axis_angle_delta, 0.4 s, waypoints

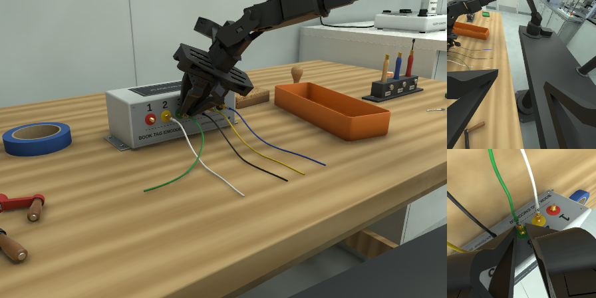R 619 -65 61, 48 41 -78, -7 90 44, 13. L 298 220 276, -20 -84 -50, -97 25 -3, 66. Camera -16 230 264, 80 -47 -37, -51 -86 -1

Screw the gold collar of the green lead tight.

right position: 0.0 0.4 0.4; rotation: -0.90 -0.43 0.03 22.1; gripper: 2.0
left position: 0.0 0.0 0.0; rotation: 0.26 0.80 -0.54 0.1
